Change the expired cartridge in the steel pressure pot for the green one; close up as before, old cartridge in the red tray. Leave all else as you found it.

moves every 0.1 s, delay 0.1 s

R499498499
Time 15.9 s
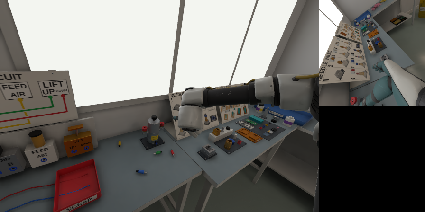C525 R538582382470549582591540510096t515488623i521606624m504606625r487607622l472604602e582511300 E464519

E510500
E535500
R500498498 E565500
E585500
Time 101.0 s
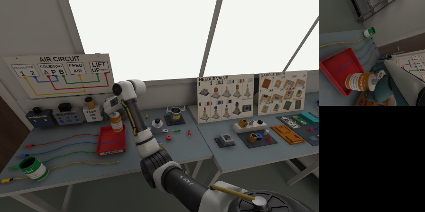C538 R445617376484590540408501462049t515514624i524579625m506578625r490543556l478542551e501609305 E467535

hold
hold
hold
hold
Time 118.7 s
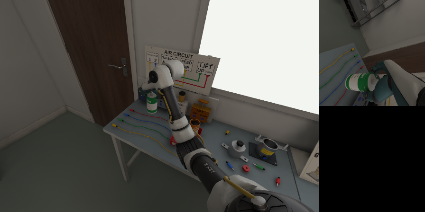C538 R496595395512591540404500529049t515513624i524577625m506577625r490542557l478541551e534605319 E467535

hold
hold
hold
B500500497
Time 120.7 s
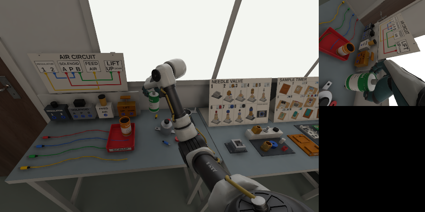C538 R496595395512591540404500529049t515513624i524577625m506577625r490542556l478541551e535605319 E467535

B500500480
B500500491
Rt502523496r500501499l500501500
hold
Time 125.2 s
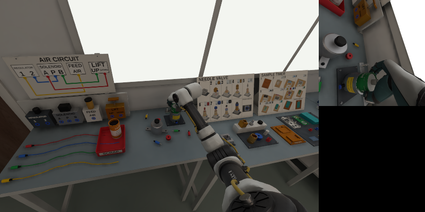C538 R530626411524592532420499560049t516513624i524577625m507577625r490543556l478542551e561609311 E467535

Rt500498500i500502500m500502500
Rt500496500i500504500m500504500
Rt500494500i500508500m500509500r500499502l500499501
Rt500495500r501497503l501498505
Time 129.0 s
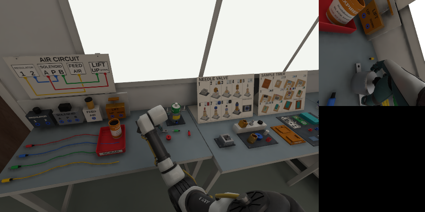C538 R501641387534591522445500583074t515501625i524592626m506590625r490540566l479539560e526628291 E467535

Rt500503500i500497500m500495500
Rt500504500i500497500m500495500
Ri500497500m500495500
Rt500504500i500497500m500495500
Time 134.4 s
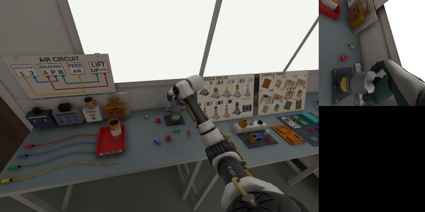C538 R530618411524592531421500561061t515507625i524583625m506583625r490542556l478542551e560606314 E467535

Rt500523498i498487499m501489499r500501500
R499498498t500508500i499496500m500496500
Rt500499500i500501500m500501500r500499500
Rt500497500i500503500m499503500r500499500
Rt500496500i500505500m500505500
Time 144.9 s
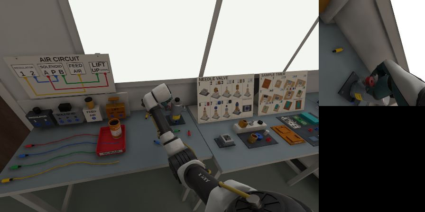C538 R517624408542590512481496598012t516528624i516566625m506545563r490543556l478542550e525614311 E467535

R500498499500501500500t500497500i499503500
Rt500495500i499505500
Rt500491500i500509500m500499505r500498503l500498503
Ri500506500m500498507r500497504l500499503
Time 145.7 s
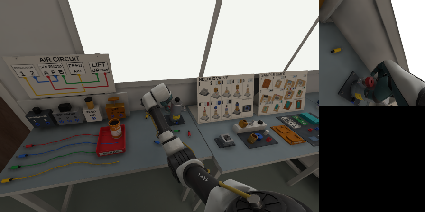C538 R518624410542590510481498598026t516518624i515575625m506543572r490540561l478540556e524613312 E467535

R487497514m500500502r500500502
R469497502t500502500r500500502
R474497478t503508500r500500502l500500502
R494497460t505513500r500500502
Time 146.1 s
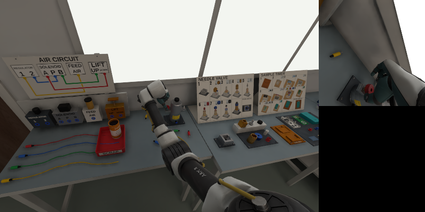C538 R510624410542591508481500598029t514515624i515575625m506543574r490540564l479539559e518610313 E467535

R520499471t502505500r500500502
R534498499t500501500
R526498522
R509499530t500499500
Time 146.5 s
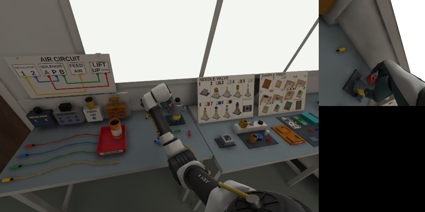C538 R520624407542590508481500598026t515519624i515577625m506543574r490540566l479539560e527613312 E467535

R480498522t500499500
R463497506
R470497480
R490496461t506512500
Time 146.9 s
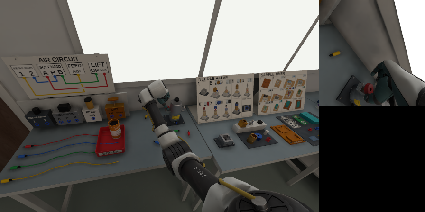C538 R511624410542591508481500598030t514514624i515576625m506543574r490540566l479539560e518609313 E467535

R518500470t502505500
R534499496t500501500
R527498520
R511499530i499495500
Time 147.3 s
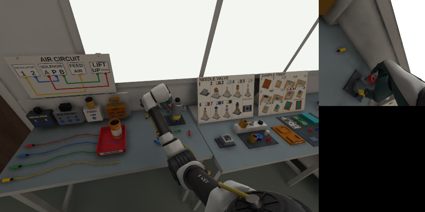C538 R520624407542590508481500598026t515519624i515577625m506543574r490540566l479539560e527614311 E467535

R483498524
R463497509
R469497483
R488496461t507512500
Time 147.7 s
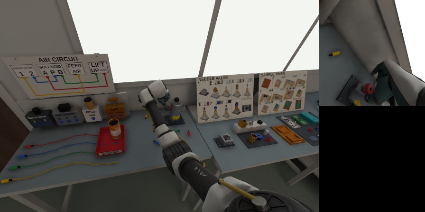C538 R511624411542591508481500598030t513514625i515575625m506543574r490540566l479539560e518609314 E467535

R516500467
R534499494t501501500
R529498519
R513499530t499499500
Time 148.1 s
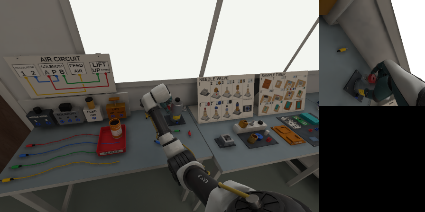C538 R520624407542590508481500598026t516519624i515577626m506543574r490540566l479539560e527614311 E467535

R485498524
R464497511
R468497485
R486496463t507511500
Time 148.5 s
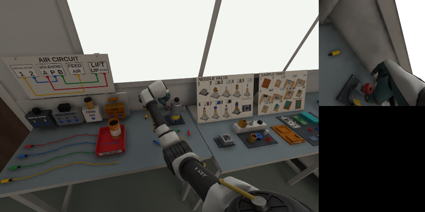C538 R511624411542591508481500598031t513513625i515575625m506543574r490540566l479539560e518609314 E467535

R513499466t503507500
R532498491t501502500
R532498507
R521499506
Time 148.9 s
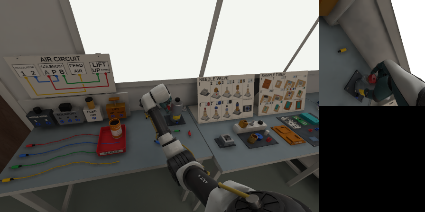C538 R520624405542591508481500598027t515519624i516580626m506543574r490540566l479539560e527615310 E467535

Ri499494500
Ri500498500
hold
hold
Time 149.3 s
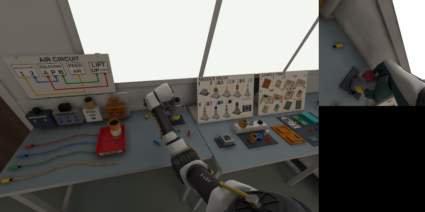C538 R521624405542590508481500598025t515519624i515576626m506543574r490540566l479539560e528615310 E467535

R499498501i500499500
R496498514
R491498525
R476498521
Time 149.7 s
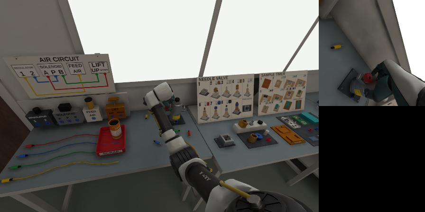C538 R519624411542591508482500598025t515519624i515575626m506543574r490540566l479539560e525611314 E467535

R465498504
R474497479
R495497461t505512500
R521500471t501504500
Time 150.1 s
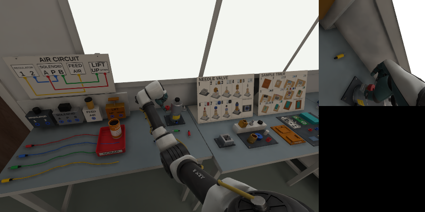C538 R511624405542590508481500598026t515518625i515575626m506543574r490540566l479539560e520613310 E467535

R534498498t500501500
R526498522t500499500
R509499530
R480498522t500499500
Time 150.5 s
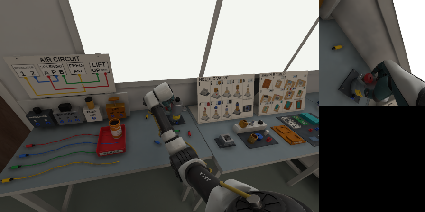C538 R520625411542591508481500598025t515519625i515576626m506543574r490540566l479539560e525611314 E467535

R463497506
R471497481
R492496461t505512500
R519499470t502505500
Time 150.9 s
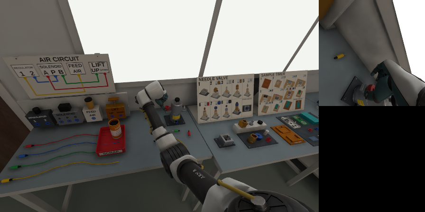C538 R511625405542590508481500598027t515517625i515575626m506543574r490540566l479539560e520613310 E467535

R534498497t500501500
R528498520
R511499530
R482498523
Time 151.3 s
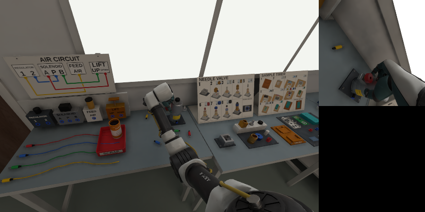C538 R520625410542591508481500598026t515519625i515576626m506543574r490540566l479539560e525611313 E467535

R463497509
R469497483
R489496461t506512500
R517500468
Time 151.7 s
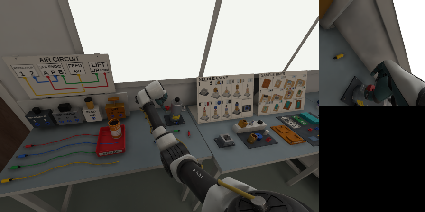C538 R511625406542590508481500598027t515517625i515575626m506543574r490540566l479539560e519613310 E467535

R534499493t501501500
R529498519
R513499530t500499500
R485498524
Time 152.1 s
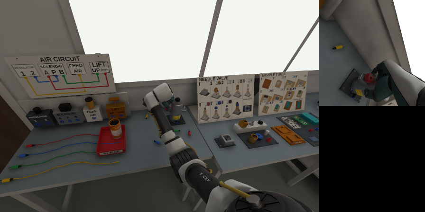C538 R520625410542591508481500598026t515518625i515576626m506543574r490540566l479539560e525612313 E467535

R464497510
R468497485
R486496463t506512500
R514499466
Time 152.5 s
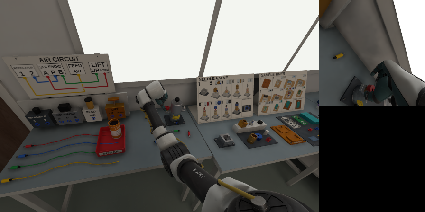C538 R511625406542590508481500598027t515517625i515575626m506543574r490540566l479539560e519613311 E467535

R533498491t500502500
R530498516
R515499530t499499500
R488498526
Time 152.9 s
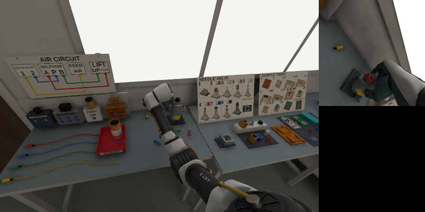C538 R520625410542591508481500598025t515519625i515576626m506543574r490540566l479539560e526612313 E467535

R465497512
R469498490
R491496471t507511500
R517498470
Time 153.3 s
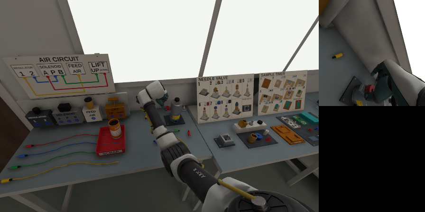C538 R512625408542590508481500598027t514517625i515575626m506543574r490540566l479539560e520612312 E467535

R530498486t501502500
R523498509
R509499525
R489498523t500499500
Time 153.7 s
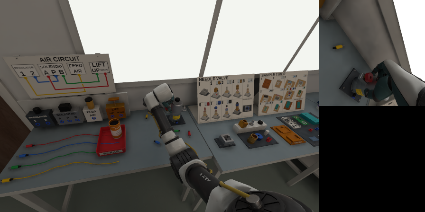C538 R520625410542591508481500598025t515519625i515576626m506543574r490540566l479539560e526612313 E467535

R474498508
R477498488
R490497472t505507500
R509498473
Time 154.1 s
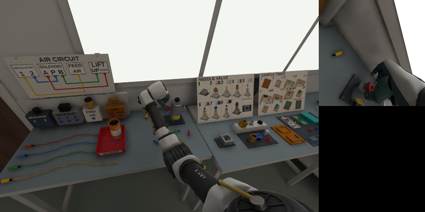C538 R514625408542590508481500598027t515517625i515575626m506543574r490540566l479539560e521612311 E467535

R524499488t500502500
R523498500
R515499501
Ri500495499
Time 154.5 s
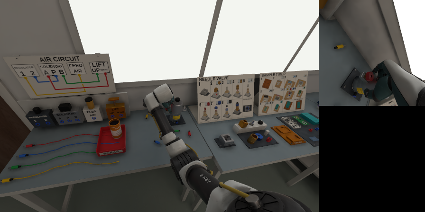C538 R521625405542591508481500598026t515519625i515577626m506543574r490540566l479539560e528615310 E467535

hold
hold
R496498514i500497500
R492498527
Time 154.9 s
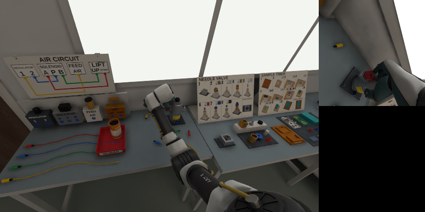C538 R520625407542590508482500598025t515519625i515575625m506543574r490540566l479539560e527614312 E467535

R482498520i500499500
R475498501i500501500
R482497480
R496497470t506508499
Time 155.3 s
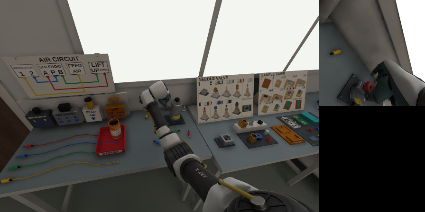C538 R513625409542591508481500598028t513516625i515575625m506543574r490540566l479539560e520611312 E467535

R516499479
R525498497t501500500
R518498517t499499500
R503498527
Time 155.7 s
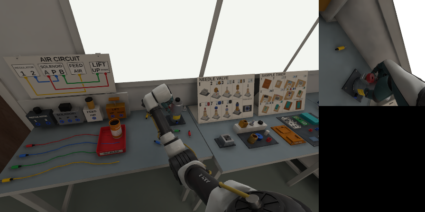C538 R520625408542591508481500598026t516519624i515576625m506543574r490540566l479539560e527614312 E467535

R483497519
R473498501
R481497480
R497497470t505508500
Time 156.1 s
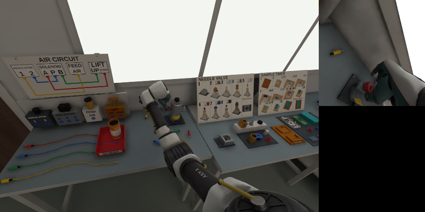C538 R513625410542591508481500598028t513516624i515575625m506543574r490540566l479539560e520611313 E467535

R516499478
R525498496t501501500
R518498517
R503499528t500499500i499495500
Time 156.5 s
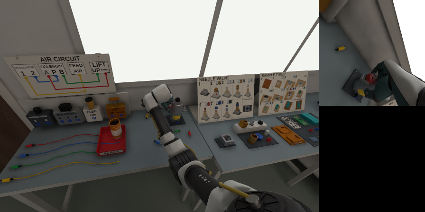C538 R520625407542591508481500598026t515519624i515576625m506543574r490540566l479539560e527614311 E467535

R483498519
R474497501i500499500
R481497480t503504500i500501500
R495496470t506508500i500501500
